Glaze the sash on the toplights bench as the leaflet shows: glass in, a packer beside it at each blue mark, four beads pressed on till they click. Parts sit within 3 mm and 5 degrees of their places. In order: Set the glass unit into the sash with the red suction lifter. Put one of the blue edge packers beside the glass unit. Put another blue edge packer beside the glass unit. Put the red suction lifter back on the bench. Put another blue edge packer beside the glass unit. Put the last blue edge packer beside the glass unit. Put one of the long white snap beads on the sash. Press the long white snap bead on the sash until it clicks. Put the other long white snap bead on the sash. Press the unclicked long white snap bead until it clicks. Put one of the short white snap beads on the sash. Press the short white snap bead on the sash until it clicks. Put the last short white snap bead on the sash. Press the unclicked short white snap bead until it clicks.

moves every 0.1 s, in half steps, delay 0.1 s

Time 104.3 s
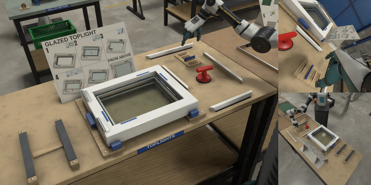C538 R564673578491598517411500455059t515497625i515597625m506543574r490540566l479539560e640650529

hold
hold
hold
hold
R504514498
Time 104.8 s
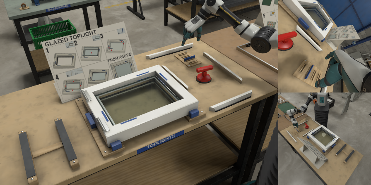C538 R564673578491598517411500455059t515497625i515597625m506543574r490540566l479539560e640650529

R504534498
R506558499
R504568498
R504568498t500504501i501495501m500500499r500500499l500500499
R503558500t499501500i500499500m499500500r500501500l501500500
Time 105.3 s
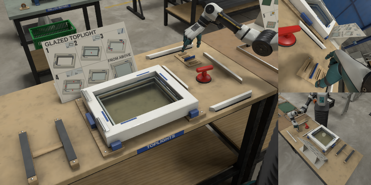C538 R565685578491598517411500455059t515497625i515597625m506543574r490540566l479539560e642654528

R500544500t499503500i500496500m500500499
R500538500t500501499m500500501r500500501
R500530500t500509499i500490499
R501524498t500509500i500496500
R501512498t500504500i500496500
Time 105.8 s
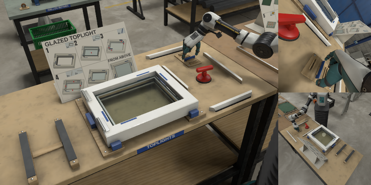C538 R565696579491598517411500455047t515504625i515588625m506543575r490540566l479539560e643656527

Ri500497500m500500499
Rt501503500i501490500m500500498r500500498l500500499
Rt500508500i500489500m500500497r500500497l500500497
Rt500509500m500500497
Rt500511500i500492500m500500497r500500497l501500497
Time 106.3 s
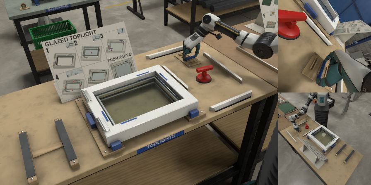C538 R565698579491598517411500455044t515505625i515584625m506544572r490540564l479539558e643656526

Rm500500497r500500497l501500497
Rm500500497
Rt500510500m500500497r500500497l500500498
R501486496m500500497r500500497l500500498
R498468489500502503500
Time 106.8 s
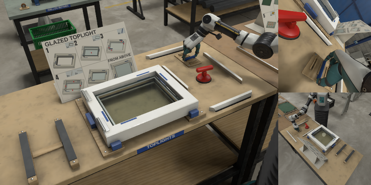C538 R565698579491598517411500455045t515505624i515585625m506544568r491540560l479539554e643656526

R488452472500508507500m500500497r500501497l500501498
R473448445499518516500
R460448421494526520500
R452448411490530518500m500501498r499501499l500501499
R448448410485530511500
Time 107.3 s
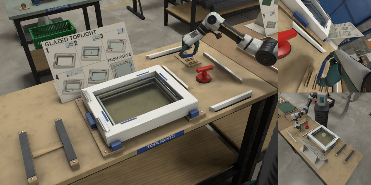C538 R558687568483597516406489467045t515505624i515585625m506544564r491541557l479540552e646664522

R447450412481530503500
R451452417476528496500r500502499l500501499
R455452425475526487500
R459458433474522482500
R462462442475520480500
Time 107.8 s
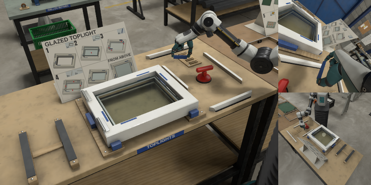C538 R546676548488599502401488493045t515505624i515585625m506545563r490543556l478542551e635666509

R470470452480516484500
R477474462485512487500
R487484474490508490500
R495490487
hold
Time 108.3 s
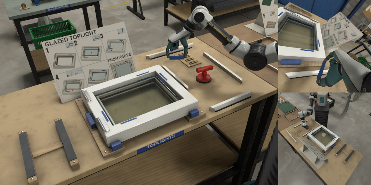C538 R540671538499599488400500505045t515505624i515585625m506545563r490543556l478542550e624657504

hold
hold
B502502507
B506504520
B510507536
B513510549
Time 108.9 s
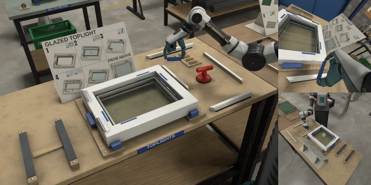C538 R535670533499599488400500502045t515505624i515585625m506545563r490543556l478542550e620656502

B516513560
B519515569
B520516575
B521517577
B520517576
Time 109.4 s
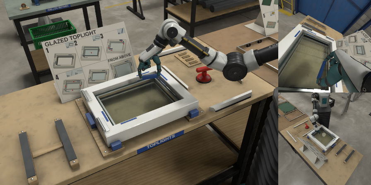C538 R503670494503599488402500478045t515505624i515585625m506545563r490543556l478542550e595656485

B518515568
B517513562
B514511551
B510508537
B506505522
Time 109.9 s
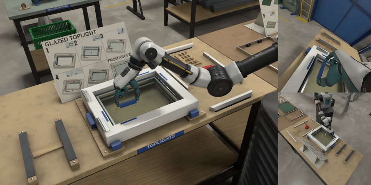C538 R482671452505599489410500457045t515505624i515585625m506545563r490543556l478542550e573656462

hold
hold
hold
hold
hold
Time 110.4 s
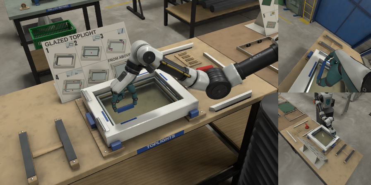C538 R481670447505599489411500455045t515505624i515585625m506545563r490543556l478542550e570657458

R501498496
hold
hold
hold
hold
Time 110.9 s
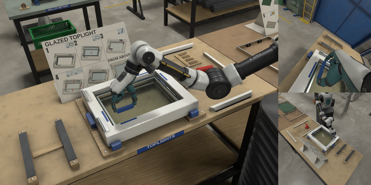C538 R480670447505599489411500455045t515505624i515585625m506545563r490543556l478542550e570656458

R503512495
R505528493
R507546490
R508550491498500499500
R508550491
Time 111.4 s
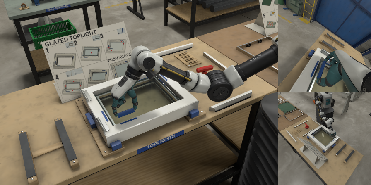C538 R481677446505599489411500455045t515505624i515585625m506545563r490543556l478542550e571659458

R506538492500500500500
R505528493
R505520493
hold
Rt499507500i501493500
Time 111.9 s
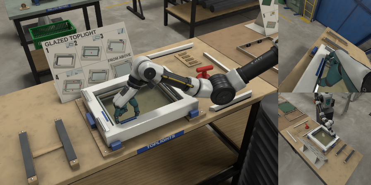C538 R482686445506599489411500455045t515505624i515585625m506545563r490543556l478542550e574663457

R501496498t500502500i500498500
Rt501499500i500501500
Rt501497500i500503500
Rt501495500i500505500
Rt500493500i500508500m500499505r500498504l500499503
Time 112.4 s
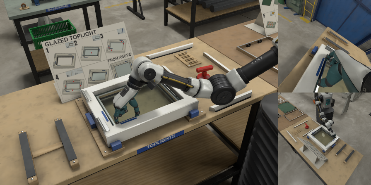C538 R482686445506599489411500455049t515503624i515588625m506545563r490543556l478542550e575663457

Ri500506500m500498507r500499504
Rm500498508r500498507l501498506
Rt501500500m500500506l500499503
Rt500501500m500501504r500500504
Rr500500502l500500502
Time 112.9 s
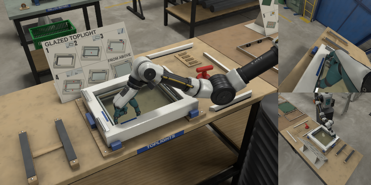C538 R482686445506599489411500455057t515497624i515595626m506543572r490541563l478540556e575663457

Rm500500502r500500502
Rm500500501
Rr500500502l500500502
R502486501t500497500i500502500
R498466506
R495450507t500499500
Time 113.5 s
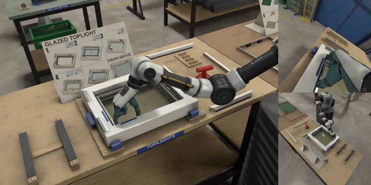C538 R482685445506599489411500455059t515496624i515596626m506543574r490541566l478540559e574663457

R495448507r500499500l501499501
R498462503
R502480501
hold
hold
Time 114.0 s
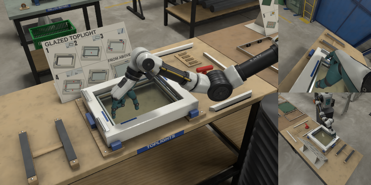C538 R480677446506599489411500455059t515496624i515597625m506543574r490540566l479539560e571659458

hold
Ri501501500m500500501
Rt500498500i503503500m499501512
Rt500495500i506506500m499515535
Rt501493499i507507499m499537547
Rt501494499i506506499m501558538
Rm501543518
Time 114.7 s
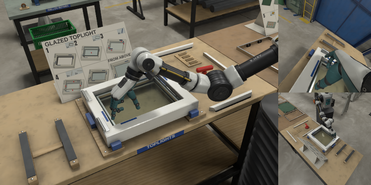C538 R480677446506599489411500455079t515491624i521603625m505565617r490540566l479539560e571659458

Rm501528502
Rt500499500m501512499
hold
R502492511500504503500t500511501i500488501m500488500
R504486532503514507500t500513502m500489500
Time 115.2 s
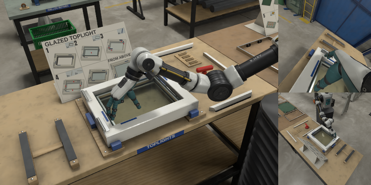C538 R480677446506599489411500455096t515488623i523605624m507605626r490540566l479539560e571659458

R504482557505526511500t500514501i500488500m500489499
R505480574506532512500i500490500m500488500
R503476583508536513500i500489500m500488500
R504476586508538513500i500488500m500488500
R502476584507538515500t499501498i500489500m500488500
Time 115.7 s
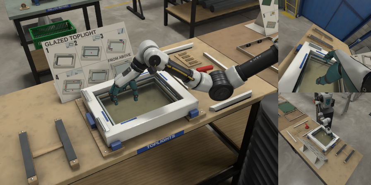C538 R480673463495600493403493477065t516504626i523584626m506584625r490540566l479539560e575664464

R504476586508538513500t499509499i500489500m500489500
R504476586508538513500t500511500i500495500m500495500
R506478587508538513500t500512500i500495500m500496500
R507480588507538515500t500512500
R510482590505538513500t500502500i500496500m500497500r500500499l500500499
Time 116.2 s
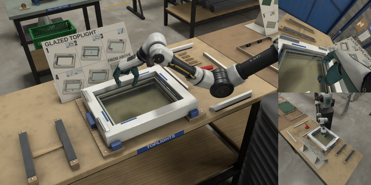C538 R480668485483598503402482509043t515515624i523573626m506573625r490540566l479539560e579667472

R514484595502538514500t500503500i500499500m500499500r500501500
R518488603502540514500t500502500i500499500m500499500
R523492606501540513500t501508499i500498499m500497499r500500498l500501499
R527494609498538513500t500503500i500501500m500501500r499500500l500500501
R528494610496538512500l500500501
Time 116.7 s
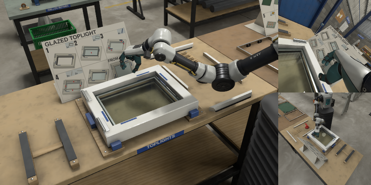C538 R484666510474596512413472540032t515523624i523569625m506569625r490540565l479539559e584669485

R532496612496536512500r500500501
R536496610496536509500
R540498611495534507500
R544496608494532505500
R549494607493528503500
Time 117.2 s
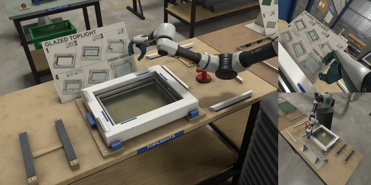C538 R492666538470594516431467565034t515522624i523571626m506572625r490540566l479539560e593667502

R553496605493526500500
R556496605491524499500
R558500602491522496500
R561504601489520495500
R565514596489520492500
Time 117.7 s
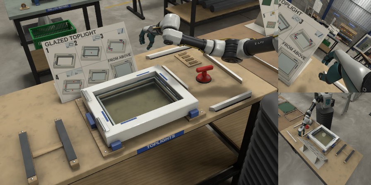C538 R505666565474596515446473580035t515522624i523571626m506572625r490540566l479539560e603658520

R565522592490516490500
R570532588490514486500
R569540582489510485500
R572546579487508484500
R573550577488506482500
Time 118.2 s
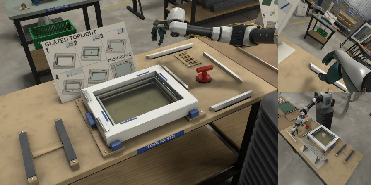C538 R521675587486599507455487588035t515522624i523571626m506572625r490540566l479539560e614646532

R571550574490506483500
R567548568491506484500
R557540559492506487500
R544530542492504490500
R529518525496504492500
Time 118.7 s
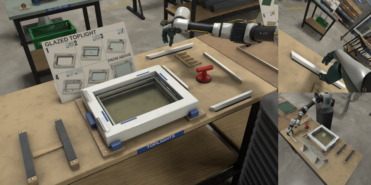C538 R537687604499600498458501591035t515522624i523571626m506572625r490540566l479539560e615642534

R518506510
R509500501
hold
R505496496500500500500
R503496495
hold
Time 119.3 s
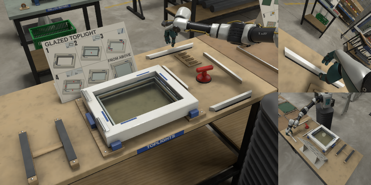C538 R540689607501600497459504591035t515522624i523571626m506572625r490540566l479539560e612643532

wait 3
R503494495
hold
R503494495
hold
hold
R506508492
R507522490t500504500i500496500m500496500
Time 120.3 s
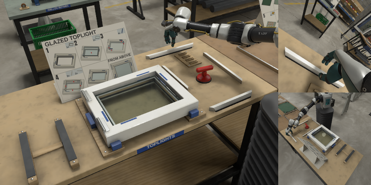C538 R540689607502600497459504591035t515522624i523571626m506572625r490540566l479539560e612643532

R506534492t500505499i500497499m500498499l500500499
R505538493t500504500i500497500m500496500l501500500
R503532495t500505499i500498499m500498499
R505522493t500503500i500497500m500496500
R503508495t500503500i500496500m500496500
